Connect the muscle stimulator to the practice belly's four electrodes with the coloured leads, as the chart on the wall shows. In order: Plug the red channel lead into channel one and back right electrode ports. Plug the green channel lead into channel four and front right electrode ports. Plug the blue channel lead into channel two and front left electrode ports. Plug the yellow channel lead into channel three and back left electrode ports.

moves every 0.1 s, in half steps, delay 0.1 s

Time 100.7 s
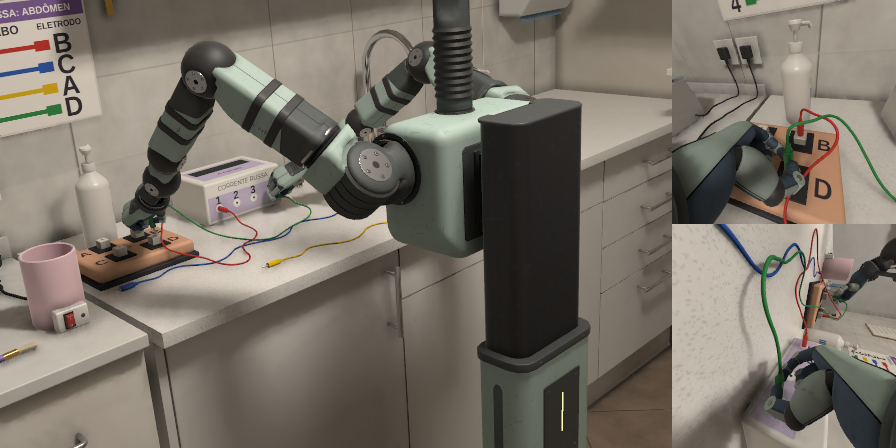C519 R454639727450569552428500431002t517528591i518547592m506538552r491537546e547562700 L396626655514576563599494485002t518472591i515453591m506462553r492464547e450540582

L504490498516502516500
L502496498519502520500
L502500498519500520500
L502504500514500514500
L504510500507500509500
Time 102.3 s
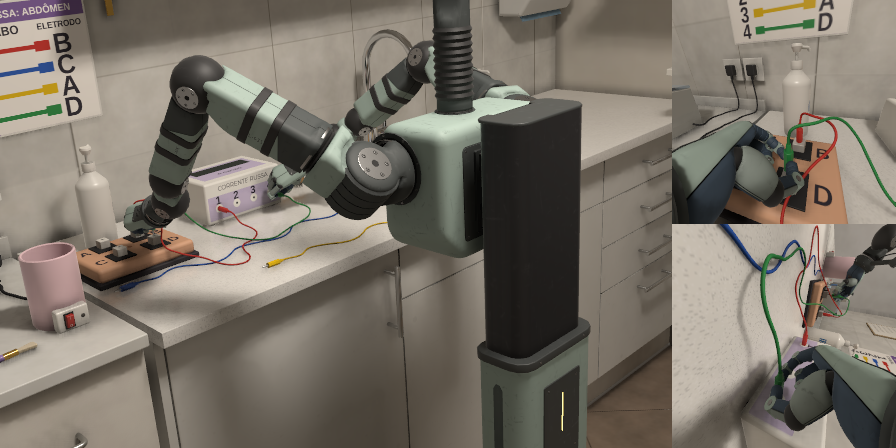C519 R454638727451569553427500431002t517528591i518547592m506538552r491537546e547562700 L396627655505567574598510484002t517472591i515453591m506462553r492464547e445545578

R498500504 L504506500t499490495i502509495
R497500504 L502508498
R497498504t502511495i500490493 L502508498t499489494i502510494
Rt501513494i500488492 Lt499487493i501512492
Rt502515492i502487491 Lt500485492i502514491
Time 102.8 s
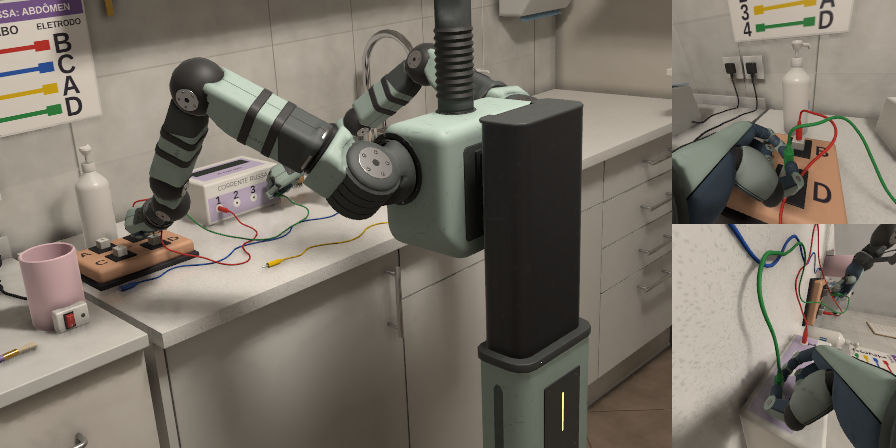C519 R453638728451569553427500431002t517528591i517547591m506538552r491537546e546563700 L396628655505566575598510484002t517472591i517453592m506462553r492464547e444546578

Rt501517490i503486490 Lt500483490i504515490
Rt501519489i504484489 Lt500481488i504517488
Rt501521487i504483487 Lt500479487i504518486
L502506498
L502508498
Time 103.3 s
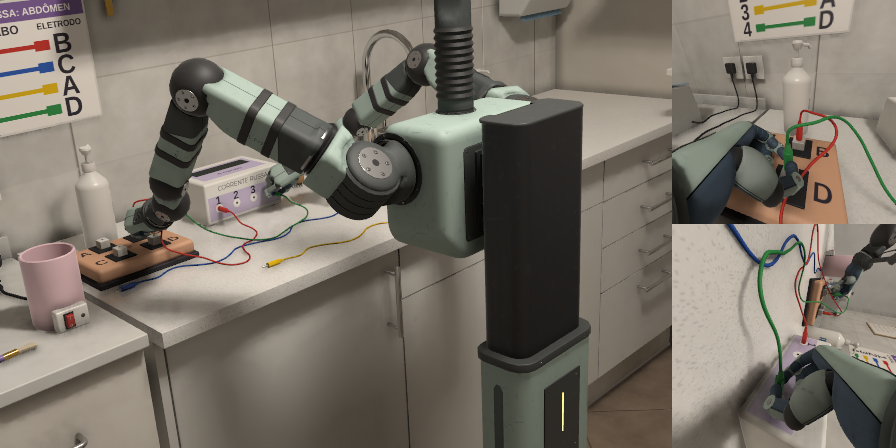C519 R453638728450569552428500431002t518528591i515547591m506538552r491537546e546563700 L396628655505566575598510484002t517472591i516453591m506462553r492464547e444547578

Ri504482487 L502510498
L500510498
hold
L500506498
hold
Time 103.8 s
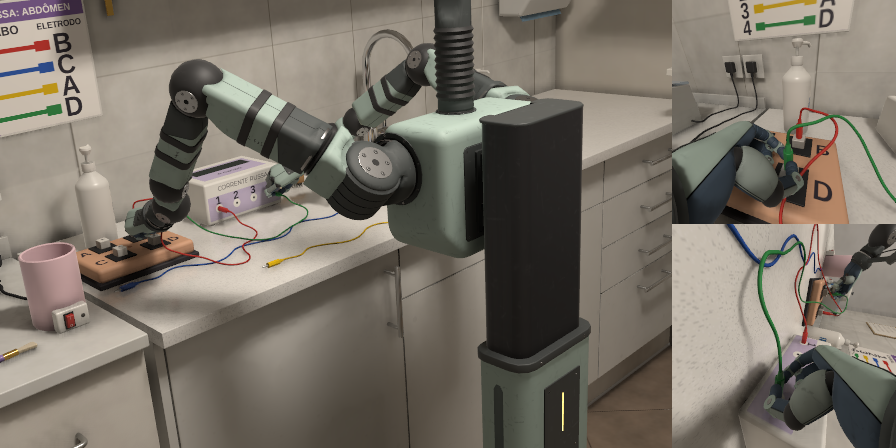C519 R453638728450569552427500431002t518528591i516547591m506538552r491537546e546563700 L396629655505566575598510484002t517472591i516453592m506462553r492464547e444547579

hold
R497500510502498502500 L502510498
R494500515500494502500 L502516498
R492500519497494506500 L502520498498494498500
R492498519491496511500 L502524498498486498500
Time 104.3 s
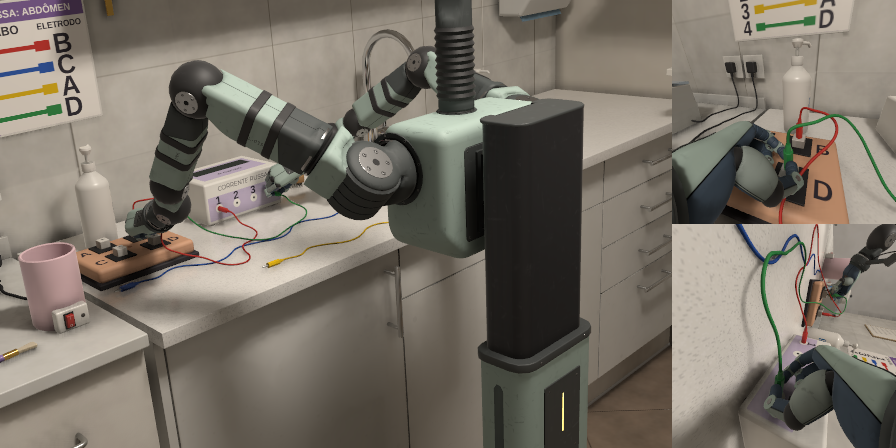C519 R452638729448569551430499429002t518528591i516547591m506538552r491537546e546565700 L396629655505566575598510485002t517472591i516453591m506462553r492464547e444548579

R491498521488498516500 L502526498498480498500
R491500521490500513500 L502526498496482498500
R490500519504500498500t498520487 L500522500496502498500
R490498515518502482500 L500520498498526498500
R489500509525502475500 L498522498498536498500
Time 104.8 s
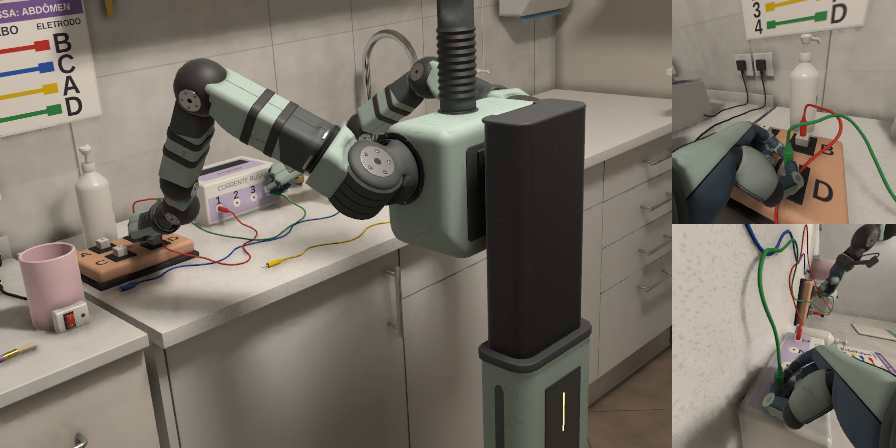C519 R451638731444569547431493428002t520529590i516548591m506538552r491537546e547571703 L396631655500566575599510491002t518472590i516453591m506462553r492464547e444548582

R491500509523502477500 L500522498496534498500
R493500511507500495500 L502522498496508498500
R495500513489500511500 L504522498498484498500
R499500512488502514500 L506516497498482498500
R501500508e516510514 L504514498496492498500
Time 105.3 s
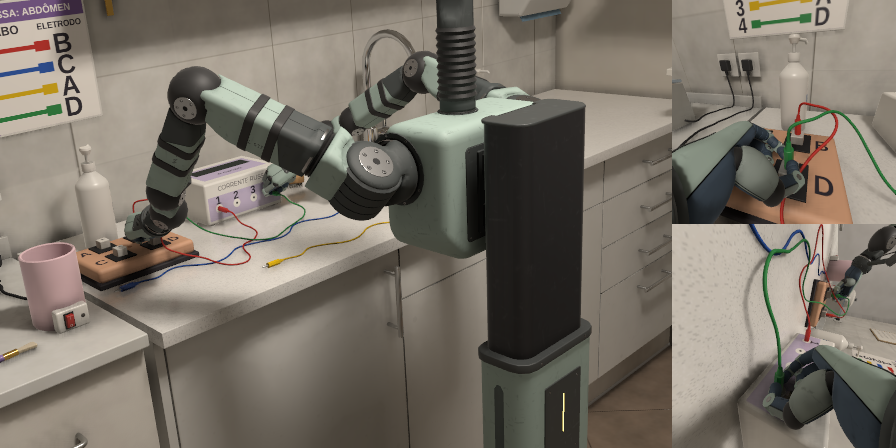C519 R451638731449569550431502427001t520529590i516548591m506538552r491537546e543568699 L396631655506566575598510483002t519472590i516453591m506462553r492464547e442550580

R499500506500502502500t497519488i504481486e509504507 L502512498
hold
hold
hold
R500500504 L502508498
R502500502 L502504498
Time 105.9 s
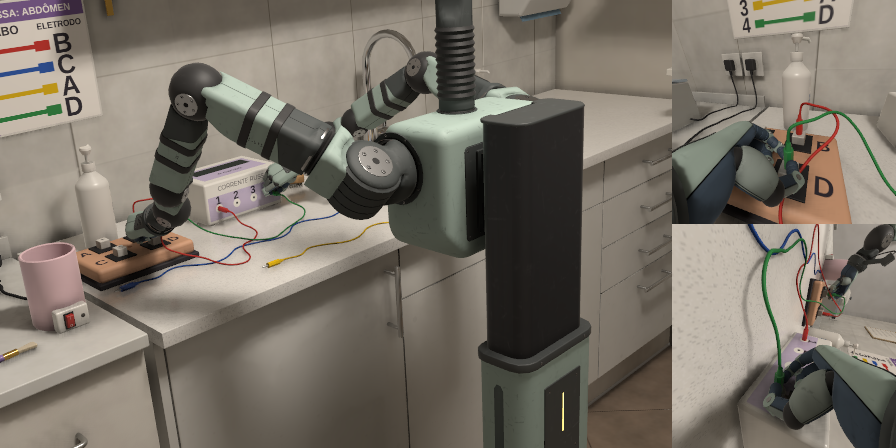C519 R451638731448569550431500428001t520529590i516548592m506538552r491537546e545568701 L396631655505566575598510484002t518472591i516453591m506462553r492464547e443549580

R504500500 L504498498
R506500497t496519487i504481485 L504494498
hold
Rt496518488i504482486 Lt500481488i504518487
R502498502t495513492i503485490 L502500498t500486491i503514491m500500499r500499499
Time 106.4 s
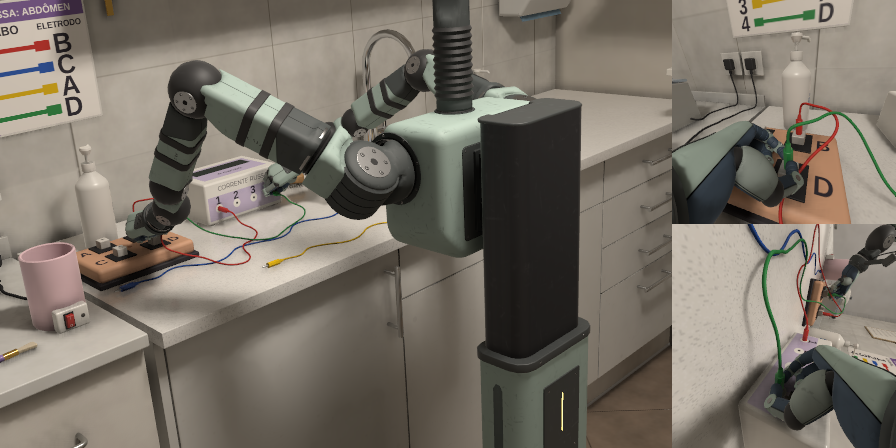C519 R451638731448569551431500428001t518529591i516548592m506538552r491537546e546567701 L396631655506567574598509484002t517472591i516453592m506462553r492464547e444547579

R500498504t494509495i502489493m500500499 L502506498t499490494i502511494
R497498506i502488492 L502510498i502510494
R495498509t497512493i502487491m500499500 L502514498t499488494i502512493
Rt501514492i502486490m500500501 L502514498t499486492i502513491
R497500508t502516491i501485489 Lt499485491i502515489m500500501r500501501
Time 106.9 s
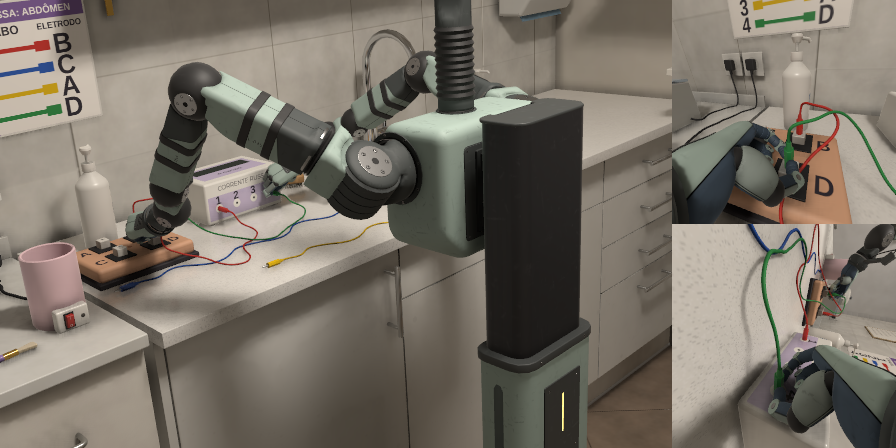C519 R451638731448569550431500428001t512529590i517548591m506538552r491537546e545568701 L396631655505566575598510484002t518472590i517453592m506462552r492463546e443548580

Rt503518489i503483487 Lt499483490i502517488
Rt504520488i504481485 Lt500481488i503518486
Rt503515492i503485490 Lt500484491i503515490
R500500504t501506497i501494497 L502510498t500494497i501506497
R502500502t499500500i501500500 L502506498t500501500i500500501
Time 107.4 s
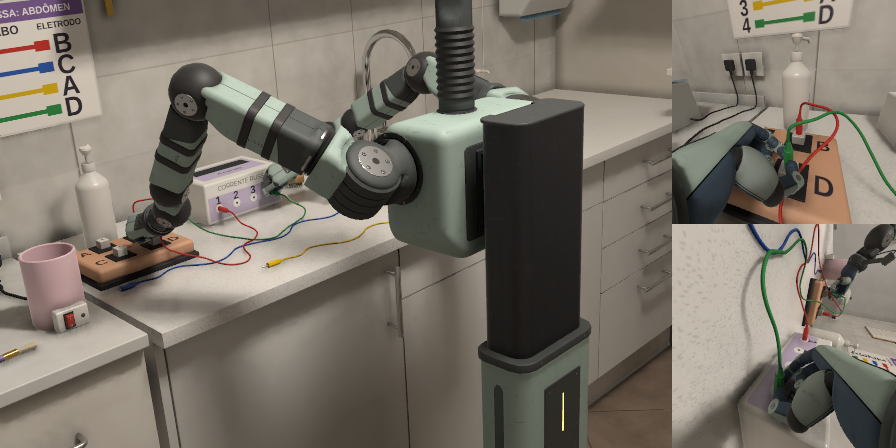C519 R451638731448569550431500428002t513529590i516548591m506538553r491537546e545568701 L396631655505566575598510484002t518472590i516453591m506462553r492464547e443549580

Rt499499500i500501500 Li500499500
Ri500501500 Lt499501500i500498500
Rt500498500i499501500 Lt500501500
R504494500t501496500i500503500 L503496496t500503500i500497500
R506482497t501493501i499508500m500499503r500499503 L502496480t498507500i499492500m500501502r500501502
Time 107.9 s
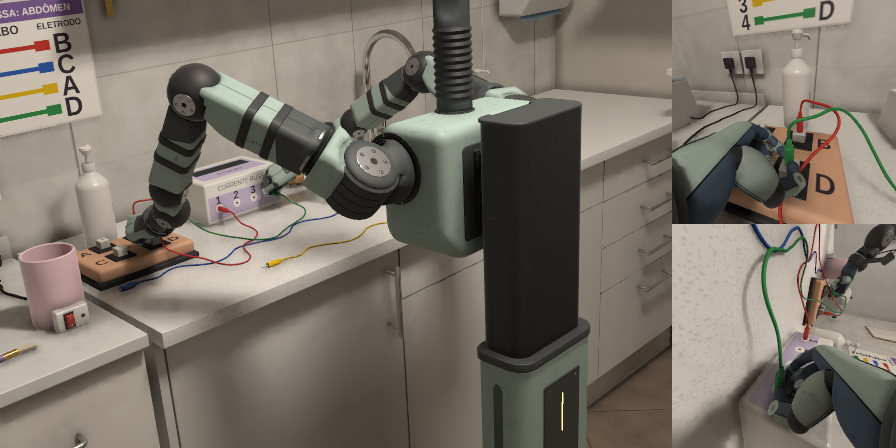C519 R451638731448569551431501428004t512527590i516550591m506538553r491537546e545567701 L396632655506567574598509484005t518474590i516451592m506462553r492464547e443548580

R505466495t501495500i499509500m500498506r500499504 L497492460t497506500m500502506r500501504
R507448491500502500500t501498500i499505500m500498506r500499504 L493470442500502502500t497502500i499495500m500502506r500501504
R509432489500506500500t501500500m500500506r500499505 L492448434497506506500t498499500m500501506r500501505
R514418486498514502500t501500500r500499504 L492440436489514511500m500500504r500501504
R520414485496522500500i500499500m500500503r500499504 L491444447484518518500t499499500r500501504
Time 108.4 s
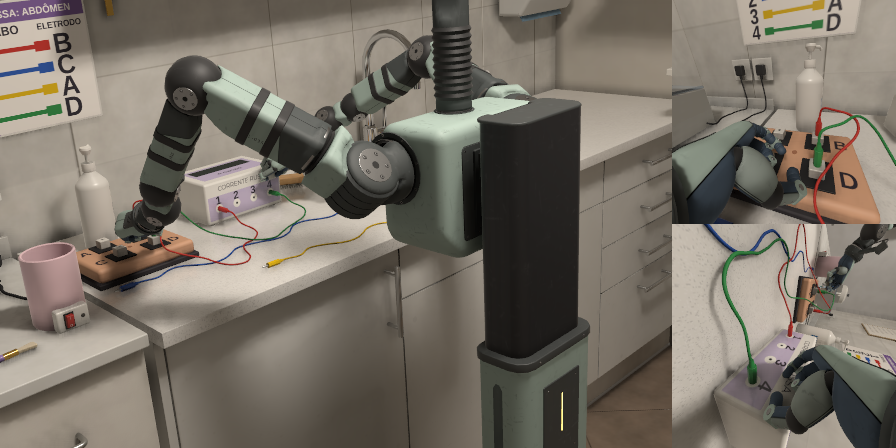C519 R452627730450569552428501430012t513522591i515557591m506536560r491535552e548559699 L394625642506569572597512481012t515479590i515444592m506464560r492466552e445544570

R529434488496528500500 L491456463483522522500
R533456492496532500500 L493472475481524523500m500500501
R538476497496532500500e524464483 L494482481479524525500
R540486499496534500500 L494484483479524525500
R542494501494534501500 L496488484479524525500
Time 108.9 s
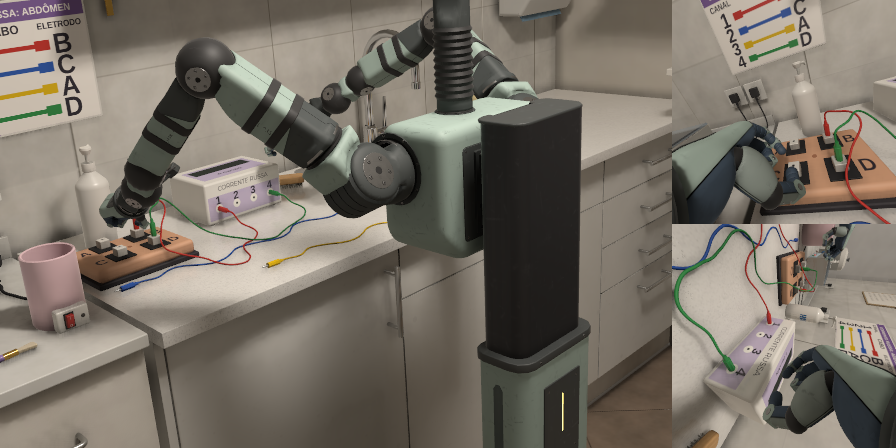C519 R460614728464571561413498451012t514522590i515557591m506536562r491534555e555543693 L391617633503581558588525459012t514478590i515444592m506464562r492466555e451537565

R542496499496534500500 L496488486479524525500
R542498499496532498500 L496492486481524525500
R540498501496532498500 L496492486481524525500
R540498501496534500500 L497494488479524525500
R542500501496534500500 L497494488479524525500
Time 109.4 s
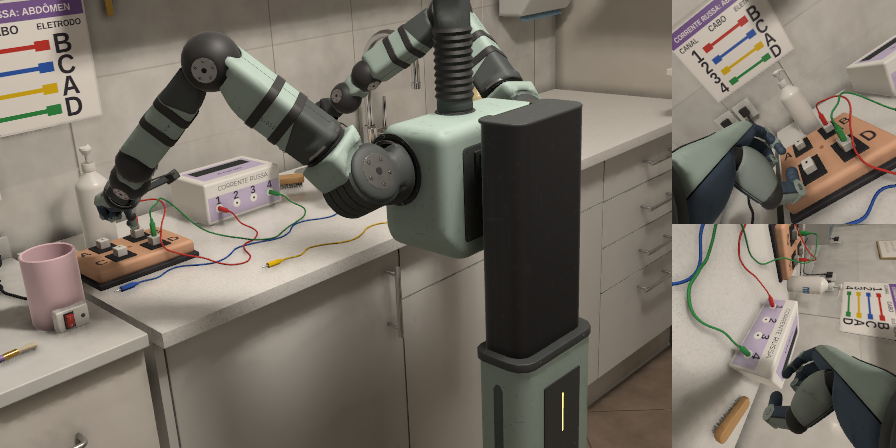C519 R471613729484573566402497480012t514522590i515557591m506536562r491534555e558537688 L390615629495591542570533436012t514478590i515444592m506464562r492466555e453535568

R542500501496534500500 L499496488479522525500
R543500503496534500500 L499496488481522525500
R543498503496534500500 L499496490479524525500
R541498503494532501500 L497496490479524525500
R540498501494534501500 L497498490479524525500
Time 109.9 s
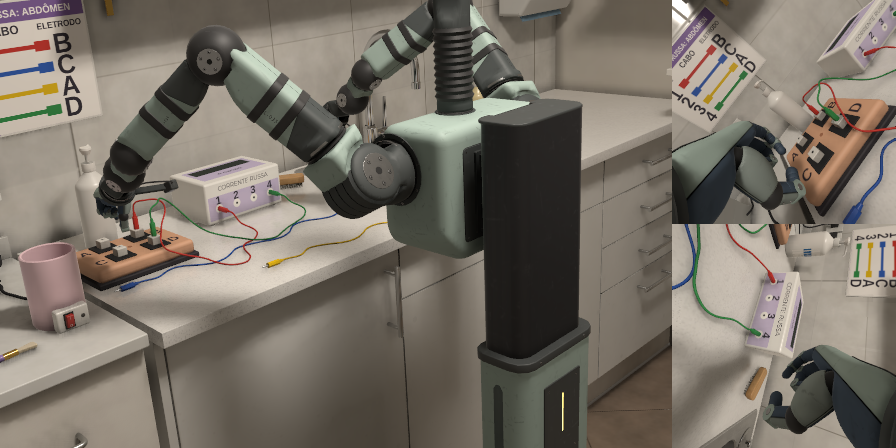C519 R482613730503576565401496510012t514522590i515557591m506536562r491534555e558532683 L388615626482595526547532418012t514478590i515444592m506464562r492466555e454534572

R542500501496534498500 L499498490481524525500
R542500501496534498500 L499498490479524525500
R543498503496532500500 L499498488479524525500
R543498505496534500500e491500495 L499498490479524525500
R543500505496534500500e489502495 L499498488479522525500
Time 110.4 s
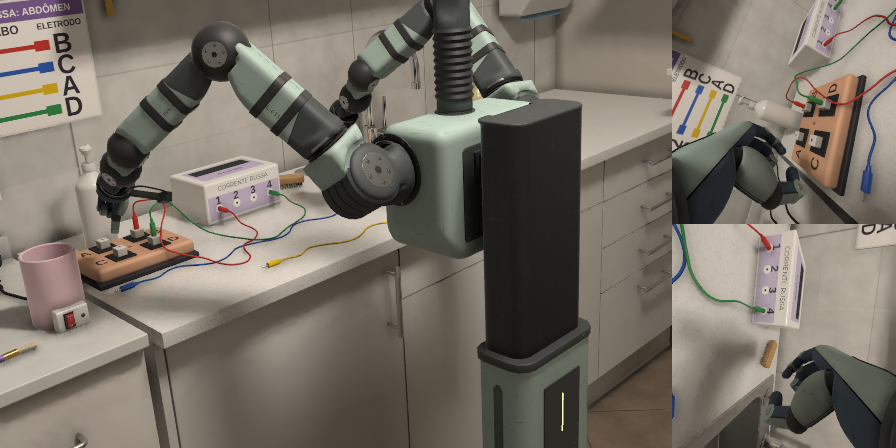C519 R493613731522578559408496539012t514522590i515557591m506536562r491534555e556530678 L386615623465593514522522405012t514478590i515444592m506464562r492466555e456533576

R543502503494534501500 L499498490479524525500
R543500503496532498500 L499498490481524523500
R538498501496530498500 L499498488481522523500
R534498502496526500500 L499498488483520522500
R527500503498520500500 L501500492486516518500
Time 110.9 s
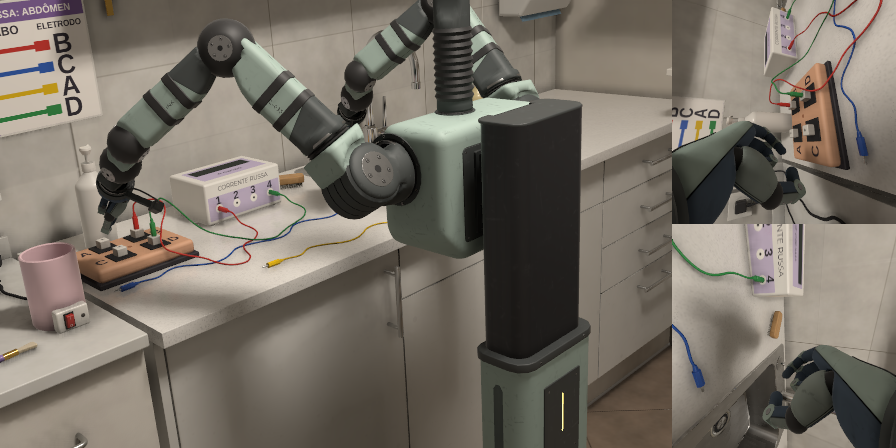C519 R503614731537580547423499563012t514522590i515557591m506536562r491534555e554530676 L384614620448585506499506400012t514478590i515444592m506464562r492466555e457532581

R520500502498514500500 L502498496489512511500
R512500501500508500500
R506498499500504500500 L502498498498502502500
hold
hold
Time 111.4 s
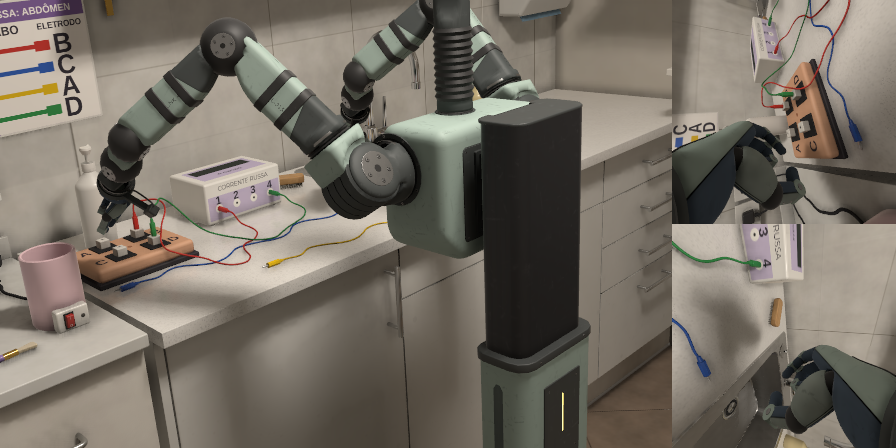C519 R506614731541581542429499570012t514522590i515557591m506536562r491534555e553530675 L384614619442581505491500400012t514478590i515444592m506464562r492466555e458532583

R504518500502500498500 L504514500500500504500t499502500i499498500
R504540502505500495500 L506534499501500508500t499505500i499495500
R502566502509502491500 L506560499501498512500t499506501i499494500
R502584500511504489500 L506576499502498514500t500504500
R502592498510504487500 L506580497502498516500t500502500
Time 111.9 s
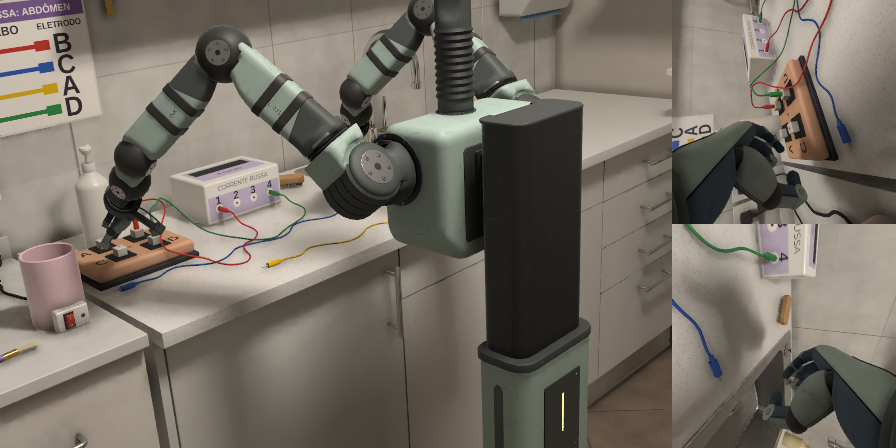C519 R507623732545577545429500571012t514522590i515557591m506536562r491534555e547534676 L384623619437578505492500400019t513483591i514438592m506464562r492466555e455535584

R504586498510502487500 L506576497502500516500
R504566498509500491500 L506558497501500512500
R506546497505500495500 L506540499499500510500
R506522499 L506518499
L506504499500500502500
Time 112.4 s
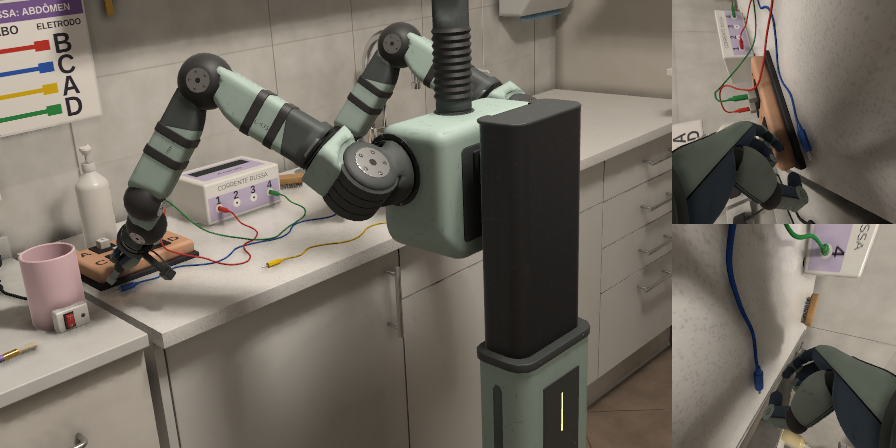C519 R507641731552569550430500572012t514522590i515557591m506536562r491534555e532549676 L384639619429570505492500400020t514484590i513437592m506464562r492466555e447545586

hold
hold
R502502500 L504514500500496500500
R502504500 L506526501500492500500
R502506500 L506528501
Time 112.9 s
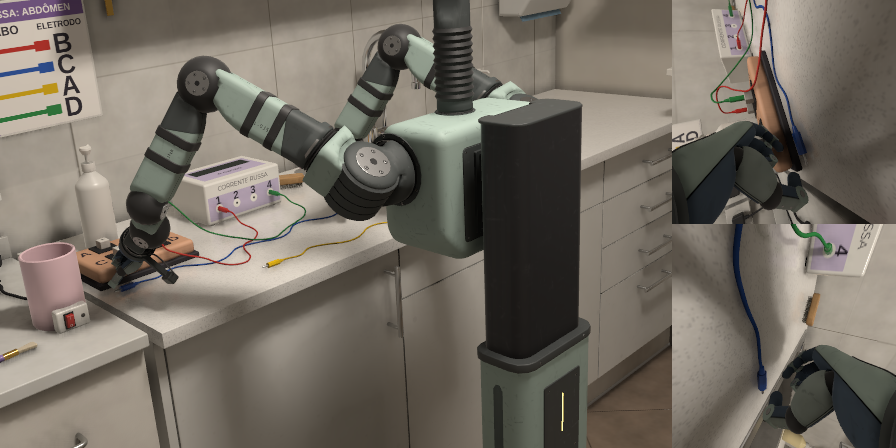C519 R507641732552569550430500572012t514522590i515557591m506536562r491534555e531550676 L384641618429570504494500400020t514484590i513437592m506464562r492466555e446547587

R502506500 L508520497
R502506500 L513512488
R502506498 L520502483
R502506498500502500500 L522492481
R504506500 L518484484500498500500
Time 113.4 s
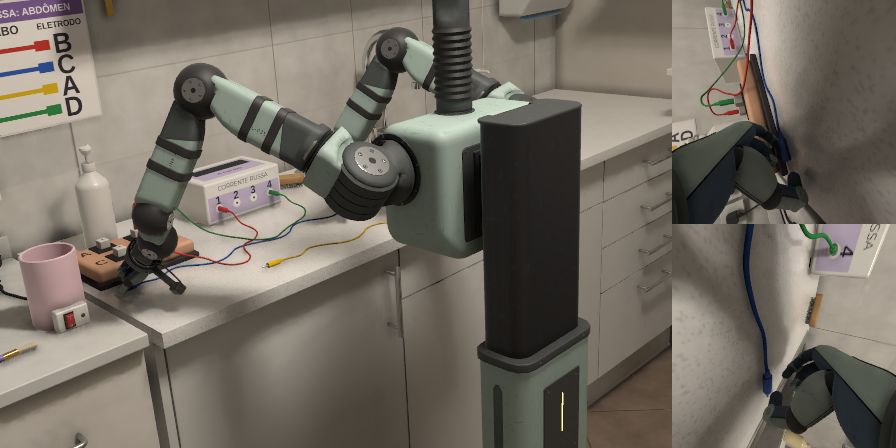C519 R507643731552569550431500572012t514522590i515557591m506536562r491534555e530551677 L387645616429570503496500400021t514484590i513437592m506464562r492466555e444549587

R504506500 L513474492500492500500
R502506500 L508468501498482500500
R502506502 L505472505498472500500
R504506502 L505478507498466500500
R504506500 L505484507498464500500
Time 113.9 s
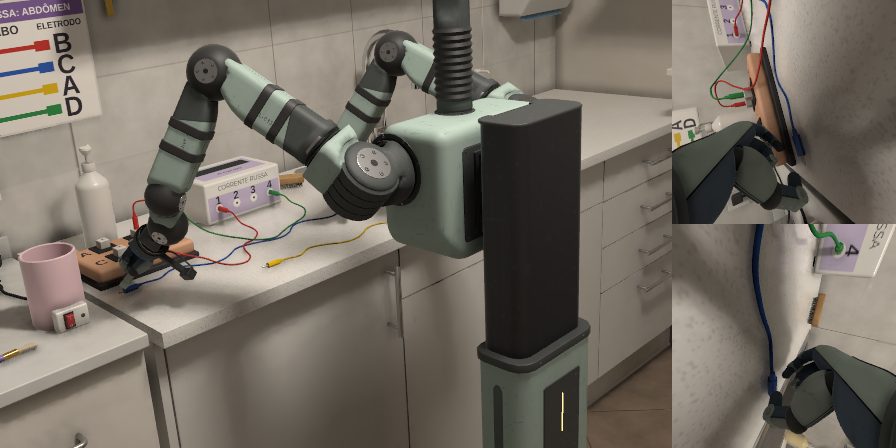C519 R507645732552569549431501572012t514522590i515557591m506536562r491534555e529553677 L389640615430571492511500401021t514484591i513437592m506464562r492466555e450543590

R502504498 L507486505498462502500
R502504498 L505486505500460502500
L505486505500460502500
R504504500 L505486505498462502500
L505488505498462502500
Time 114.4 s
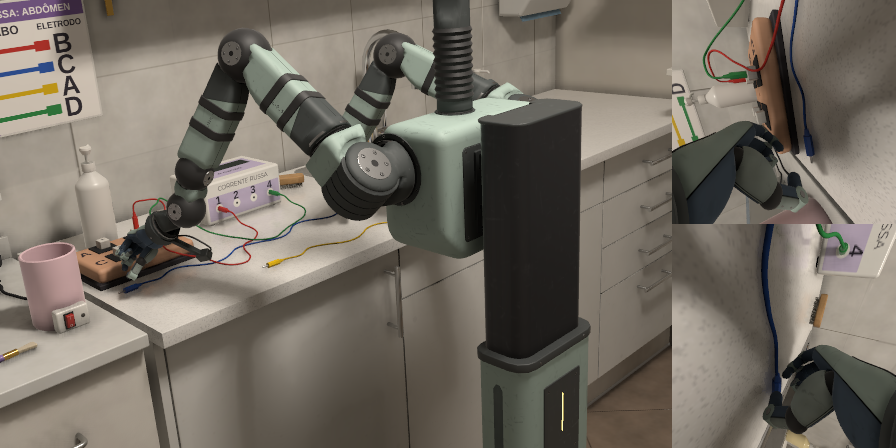C519 R507646731552569549431500572012t514522590i515557591m506536562r491534555e529554677 L390637616436570469543500410021t514484591i513437592m506464562r492466555e461539603

R502504500 L502488504498462502500
R502502500 L502488504498464502500
R502502500 L502490502498472500500
R502502500 L502492502500482500500
L502496500500490502500
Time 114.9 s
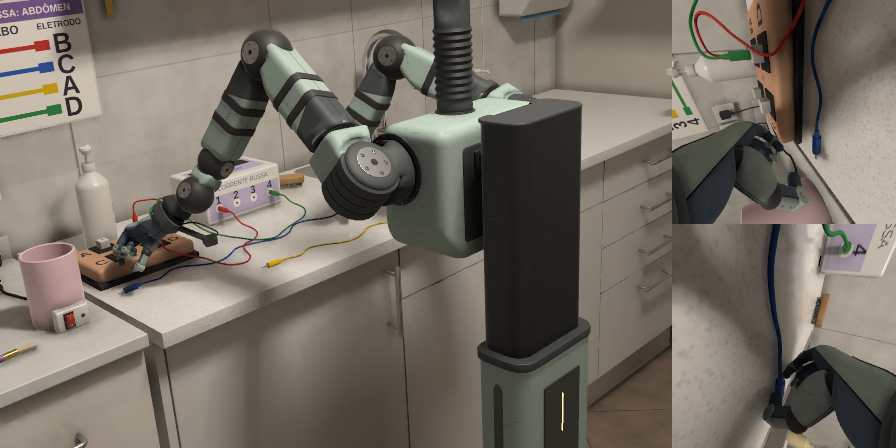C519 R507647732552569549431501572012t514522590i515556591m506536562r491534555e528555677 L391634617447570451567499426021t514484591i513437592m506464562r492466555e470541614

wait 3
Rt501500500
hold
L502500498
hold
Ri499501501
hold
hold
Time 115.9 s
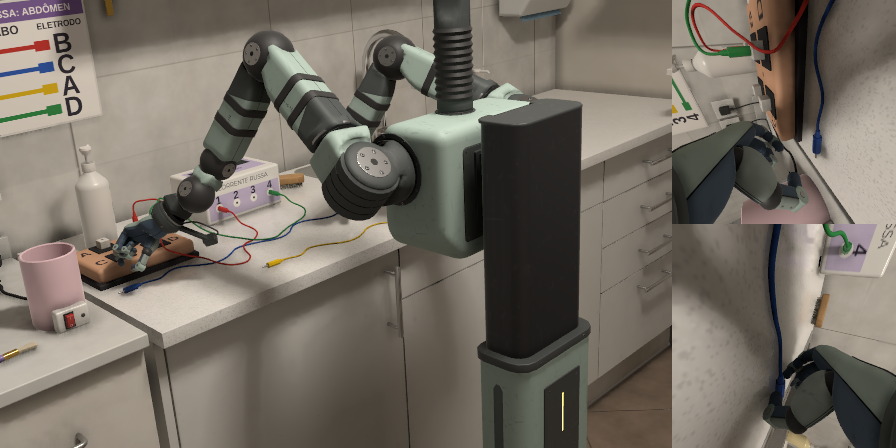C519 R507647732552569549431500572012t514522590i514557592m506536562r491534555e528555677 L391634617448569450569500428021t514484591i513437592m506464562r492466555e470542615

L502498502500506500500t500496500i500504500
L500498502500512498500t501495500i501505500
L500500502502520498500i501505500
Rt501500501 L498500504502524500500
L498500504502528500500
L498500504502532498500t499499499i500504498
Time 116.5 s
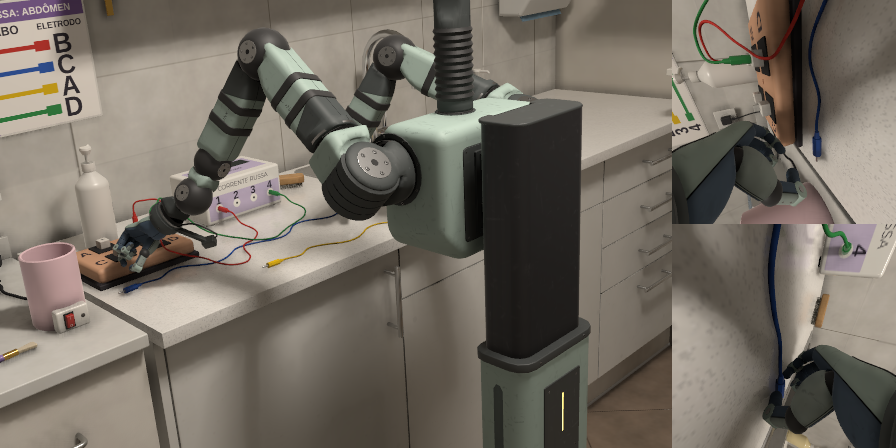C519 R507647732552569549431500572012t514522590i514557592m506536562r491534555e528555677 L390635618443570457560500420013t514479591i514442592m506464562r492466555e468540612

L498500504502530498500t500502500i500501500
L498500504502526500500t500501500i500501500
L500498504502520500500t500499501i500498501
L500498502502514500500t500499500
Lt500499500i500499500
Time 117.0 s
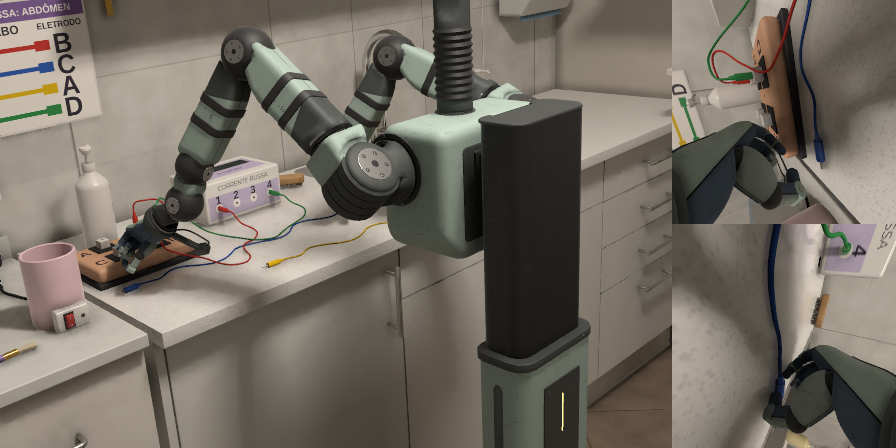C519 R506647731552569549431501572012t514522591i514557592m506536562r491534555e528555677 L389635619435571473539500408012t514479591i515444591m506464562r492466555e462538603

Ri500500499
hold
Rt501499500
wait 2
L504506500500506500500t500502500i500498500
Rt502500500 L504516500498514500500
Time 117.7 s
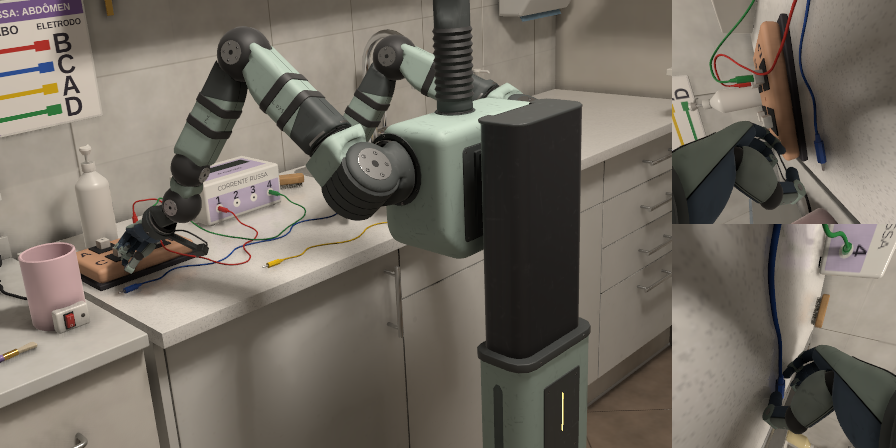C519 R506647732552569549431501572012t514522590i514557591m506536562r491534555e528555677 L388635620434571475536500407012t514478591i515443591m506464562r492466555e461538602

L502528500498520500500
L502534500500524500500
L502534498502522500500
L502528500502516500500
Rt501500501 L502524500500510500500
